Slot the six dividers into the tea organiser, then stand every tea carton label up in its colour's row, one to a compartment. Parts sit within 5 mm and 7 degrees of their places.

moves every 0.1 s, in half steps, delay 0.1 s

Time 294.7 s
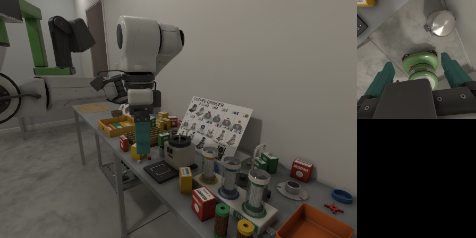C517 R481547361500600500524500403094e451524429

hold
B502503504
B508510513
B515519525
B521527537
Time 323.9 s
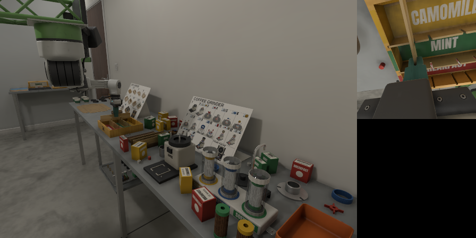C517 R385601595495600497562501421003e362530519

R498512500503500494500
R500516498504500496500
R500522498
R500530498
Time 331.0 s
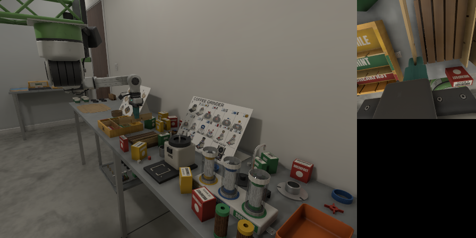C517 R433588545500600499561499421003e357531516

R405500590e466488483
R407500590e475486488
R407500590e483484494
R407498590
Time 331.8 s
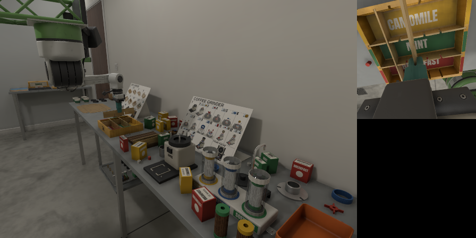C517 R394590583501600499562499421003e350527513

R478546522e515514507
R496534504
hold
hold
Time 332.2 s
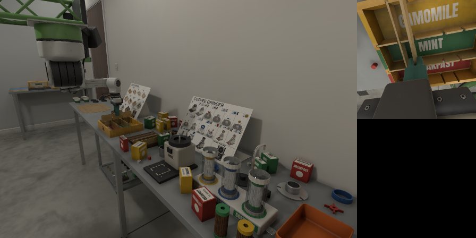C517 R389597588500600500562500421003e353530514

hold
R500504500496500504500
R500510500495500509500
R500514500495500507500
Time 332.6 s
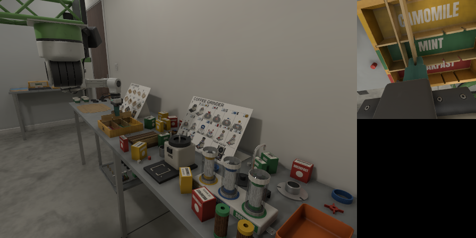C517 R389598588498600499562500421003e354530515

R500514500496500504500
R502510502
R506506503
R504506502504500498500
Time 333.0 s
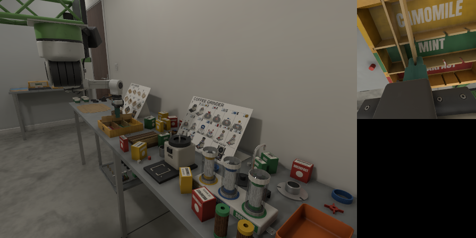C517 R390601588495600496562500421003e357530516

R500510500505500493500
R500514500505500493500
R500516498504500496500
R500524498
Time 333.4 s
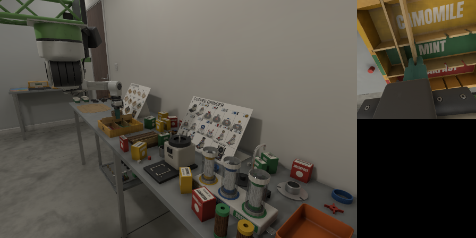C517 R390603588499600499562500421003e356532515

R500530500
R500532500
R500530500
R500522500
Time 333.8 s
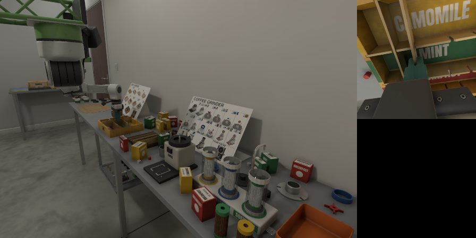C517 R390609588499600500562500421003e356536514

R500512500
R500506500
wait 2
R500502500500500500513
hold
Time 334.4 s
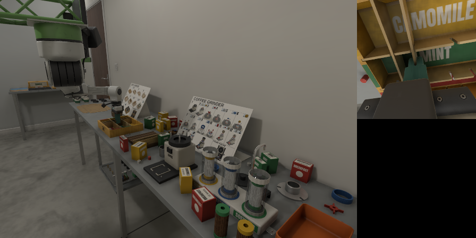C517 R390612588500600500562500421003e357537514

hold
hold
hold
hold
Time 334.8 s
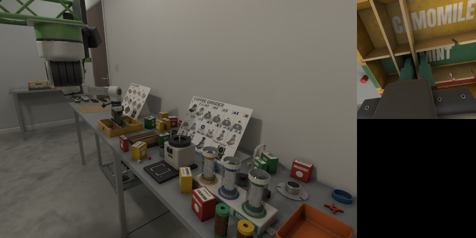C517 R390612588499600500562500421016e357537514

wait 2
R500474498
R502446496500500500503e482470500
R515426484e476462498
R535426466e471466491
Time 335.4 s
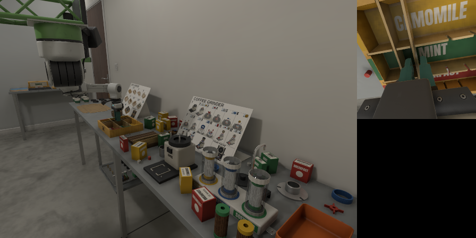C517 R390605588499600500562500421016e355535514

R560448442e473484487
R579480422500500500503e481502488
R590498411e491512491
R591500410e500512496
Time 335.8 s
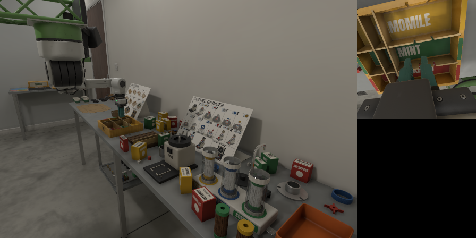C517 R404596574499600501562501421019e350531512

R591500410e510512503
R591502410e519518506
R591500408e525518510
R591500410e534516515
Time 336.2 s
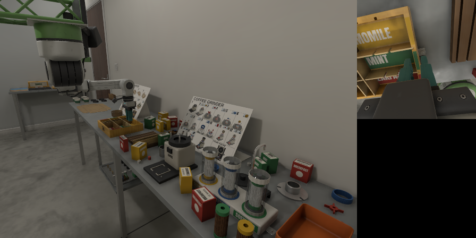C517 R422596555499600501562501421019e351534512

R591500410498502498500e540514518
R590500411e548516519
R590498411e559516522
R590500413e567516523
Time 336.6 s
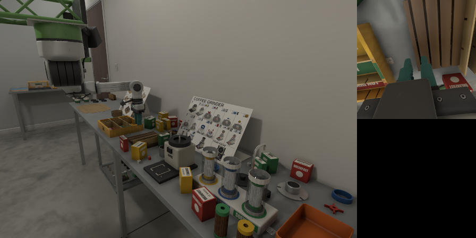C517 R441596536500600500561500421019e360537515

R588502415
R580504420
R556516442
R531530469
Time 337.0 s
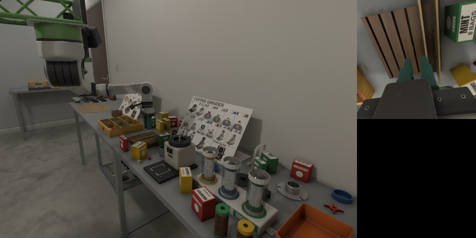C517 R459597519500600500561500421019e374541520

R511524489
hold
R500500500
hold
hold
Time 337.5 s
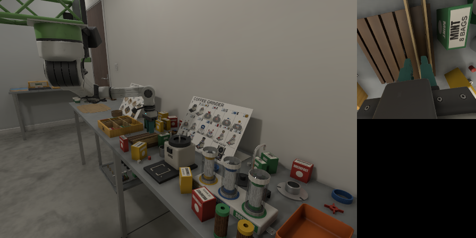C517 R461601516500600500561500421019e378544519

R500520500
R500542500
R500550500e501518492
R500544500
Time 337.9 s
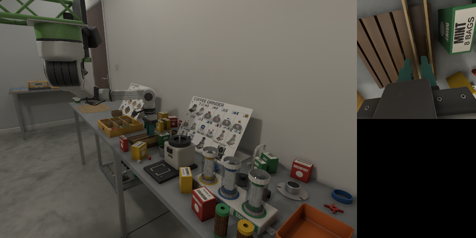C517 R461607516500600500561500421019e378546518

R500528500
hold
hold
R500498500500500500481
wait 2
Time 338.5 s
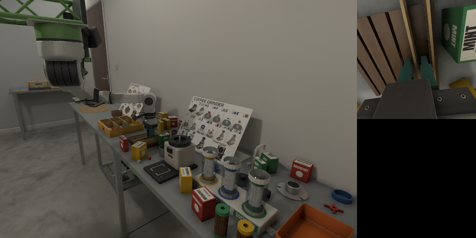C517 R461612516500600500561500421019e378548517

hold
hold
hold
hold
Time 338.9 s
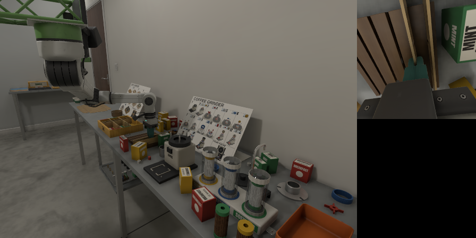C517 R461612516500600500561500421004e379548517

hold
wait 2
R500472500
R498440500
R494410505
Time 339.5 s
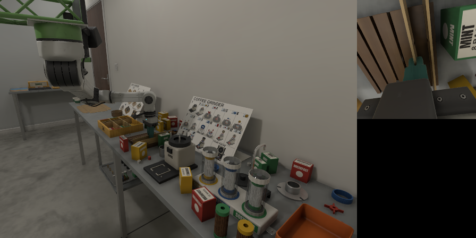C517 R461608516500600500561500421003e378548518

R485398514e490444519
R460416538
R430446563
R412474583
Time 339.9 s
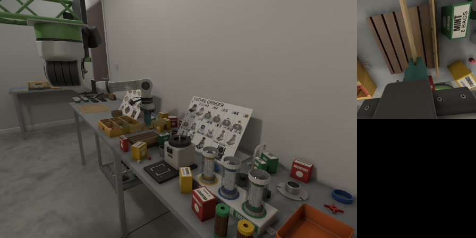C517 R455590522500600500561500421003e375538521

R405492590e423478476
R403500592e429476475
R401500592
R401500592
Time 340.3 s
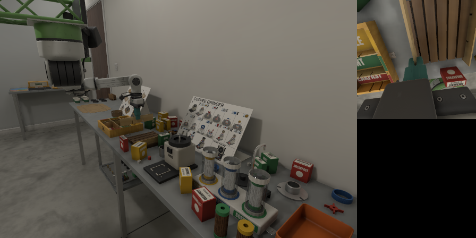C517 R435588541500600499561499421003e359533516

R401500592
R401500592e468484485
R403500592502498502500e477482490
R406510588e487488495
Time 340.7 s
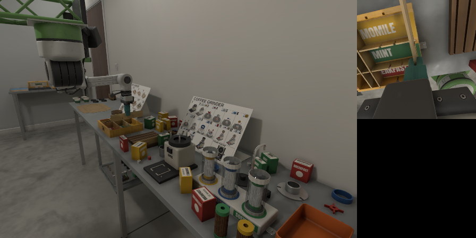C517 R415588561500600499561499421003e349531512

R415524579e496500496
R443542552e504512500
R474550525
R495534507
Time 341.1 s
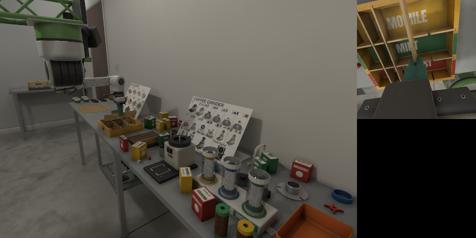C517 R400594575500600500562500421003e348530511

R500512502
hold
hold
hold
R502506498496500502500
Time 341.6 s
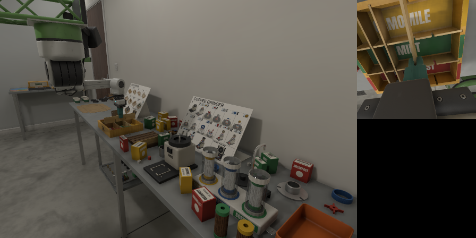C517 R399597576500600500562500421003e349532511

R500512498495500507500
R500514498495500507500
R500512500
R502510502498500502500
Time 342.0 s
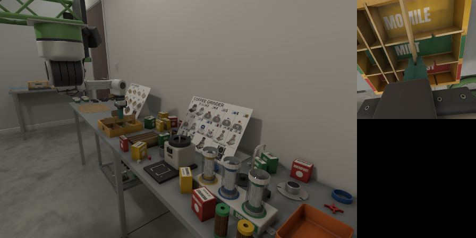C517 R400599575496600497562500421003e351532512

R504506504
R504506502502500498500
R502510498505500493500
R500514498505500493500
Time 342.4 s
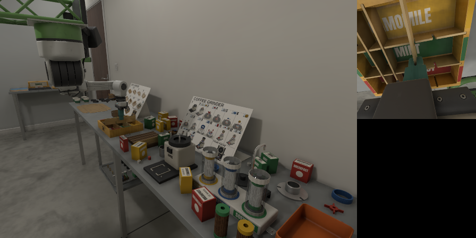C517 R400601576496600497562500421003e352533513

R498516498504500496500
R498524500
R500530500
R500532500
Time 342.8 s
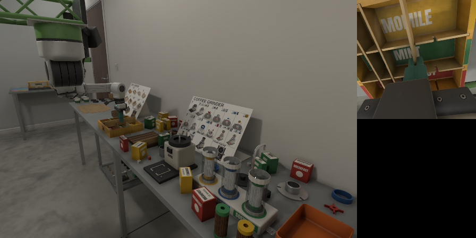C517 R400605575500600500562500421003e350537511

R500528500
R500522500
R500512498502500500500
R500506498
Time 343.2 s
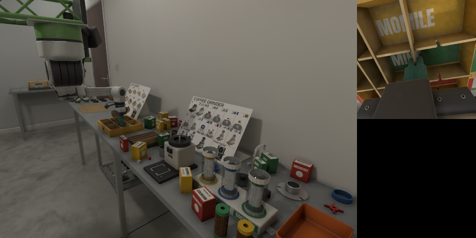C517 R400611576500600500562500421003e352540510

hold
hold
R500502500500500500513
hold
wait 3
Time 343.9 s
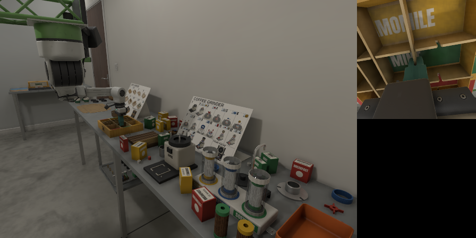C517 R400612575500600500562501421005e351540510

hold
hold
hold
hold
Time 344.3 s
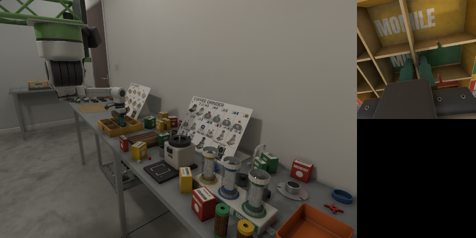C517 R400612575500600500562501421016e351540510

R500472500e494480505
R504444496500500500503e488468505
R518424482e484462504
R540428460e486470501
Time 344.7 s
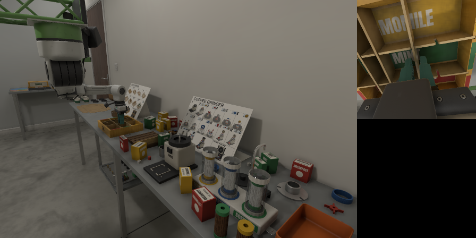C517 R400606575499600501562501421016e350537510

R566452437e494486501
R584482417498500500503e504504502
R593498408e517514506
R593500408e523516510
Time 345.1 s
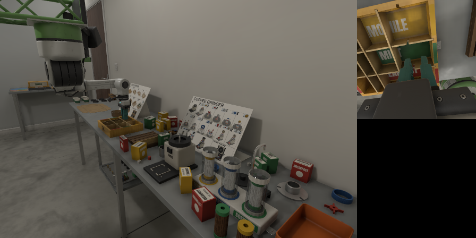C517 R413596563500600501562501421019e349534511

R595500408e534518515
R595500408e542518518
R595500408e550518521
R595500408e559516524
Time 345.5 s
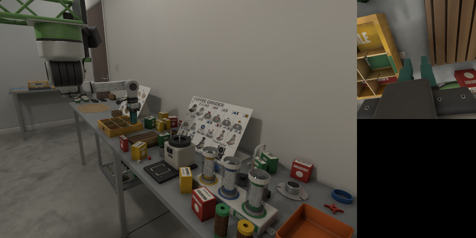C517 R432596543499600500562501421019e356537513

R595500408
R593500408500502498500
R591500410
R586504417e586516517
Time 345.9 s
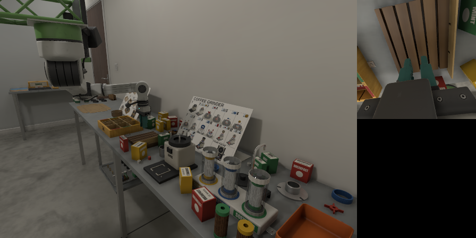C517 R452596524500600500561500421019e370541518

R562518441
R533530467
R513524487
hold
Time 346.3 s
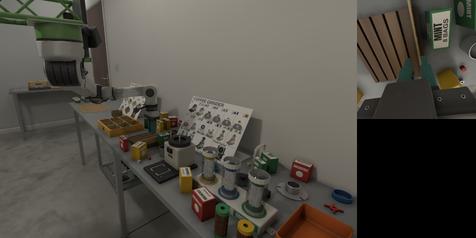C517 R465600511500600500561500421019e383545520

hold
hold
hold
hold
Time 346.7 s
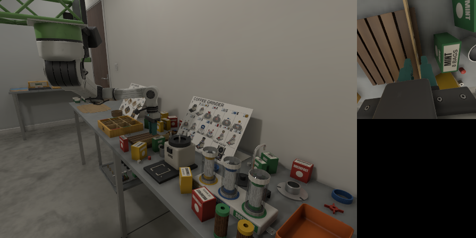C517 R466601510500600500561500421019e384546520

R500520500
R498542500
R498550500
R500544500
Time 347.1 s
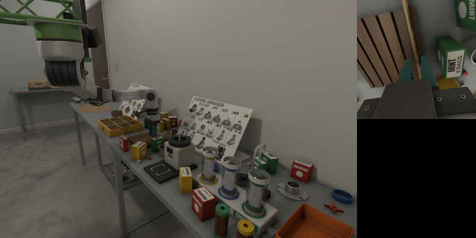C517 R466605510500600500561500421019e383548519

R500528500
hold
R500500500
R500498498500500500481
